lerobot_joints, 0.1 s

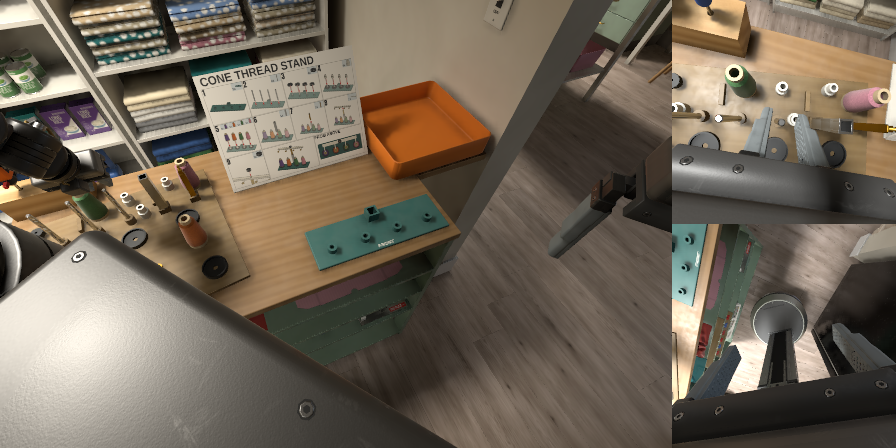R joints 132 24 -91 130 -75 39 -159, 362 -136 1269, 0 0 -100, 0 -100 0, 110. L joints 102 114 -108 110 -63 -28 -49, 273 733 1015, 31 39 -87, 78 -63 0, 28. Torso joints 841. Base. Head 29 54. Camera 114 36 1527, 51 29 -81, 49 -87 0
{"right_j1.pos": 131.6, "right_j2.pos": 23.9, "right_j3.pos": -91.3, "right_j4.pos": 129.8, "right_j5.pos": -75.4, "right_j6.pos": 38.8, "right_j7.pos": -159.4, "right_grip.pos": 100, "left_j1.pos": 102.0, "left_j2.pos": 113.9, "left_j3.pos": -108.0, "left_j4.pos": 110.2, "left_j5.pos": -62.8, "left_j6.pos": -28.2, "left_j7.pos": -49.3, "left_grip.pos": 25, "t1.pos": 840.7, "forward.pos": 0.0, "left.pos": 0.0, "turn_left.pos": 0.0, "pan.pos": 29.3, "tilt.pos": 54.2}

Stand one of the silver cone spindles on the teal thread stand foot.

{"right_j1.pos": 131.4, "right_j2.pos": 23.8, "right_j3.pos": -91.3, "right_j4.pos": 129.9, "right_j5.pos": -75.4, "right_j6.pos": 38.5, "right_j7.pos": -159.3, "right_grip.pos": 100, "left_j1.pos": 104.5, "left_j2.pos": 113.8, "left_j3.pos": -114.7, "left_j4.pos": 108.5, "left_j5.pos": -57.8, "left_j6.pos": -29.6, "left_j7.pos": -51.8, "left_grip.pos": 25, "t1.pos": 842.3, "forward.pos": 0.2, "left.pos": 0.0, "turn_left.pos": 0.0, "pan.pos": 29.3, "tilt.pos": 54.2}
